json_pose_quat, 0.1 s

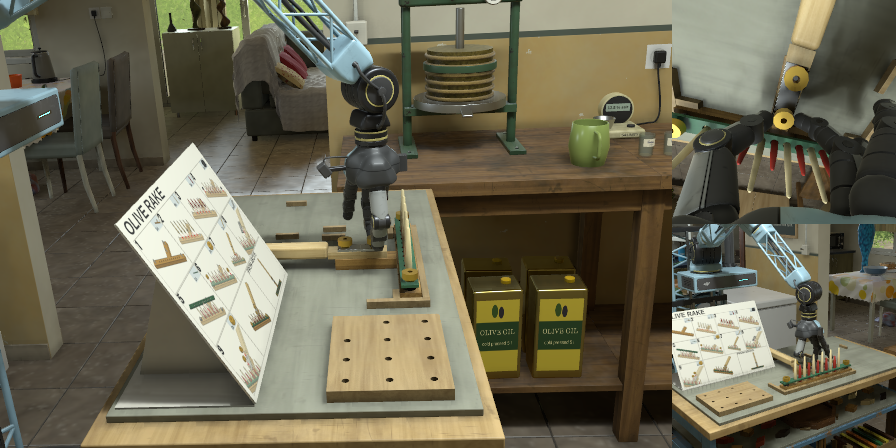R 819 48 76, 0 0 -100, -21 98 0, 25, tips 0 -26 175, 30 115 165, 0 22 178, -30 110 169. Base. Camera 836 -1228 565, -7 94 -34, 100 5 -5
{"arm": {"position": [0.819, 0.048, 0.076], "rotation": [0.001, -0.108, 0.994, 0.001], "gripper": 0.025, "thumb": [0.000, -0.026, 0.175], "index": [0.030, 0.115, 0.165], "middle": [0.000, 0.022, 0.178], "ring": [-0.030, 0.110, 0.169]}, "base": [0.000, 0.000, 0.000]}

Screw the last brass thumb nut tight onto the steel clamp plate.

{"arm": {"position": [0.819, 0.049, 0.076], "rotation": [0.000, -0.308, 0.951, 0.001], "gripper": 0.024, "index": [0.030, 0.123, 0.158], "middle": [0.000, 0.019, 0.177], "ring": [-0.030, 0.124, 0.157]}}
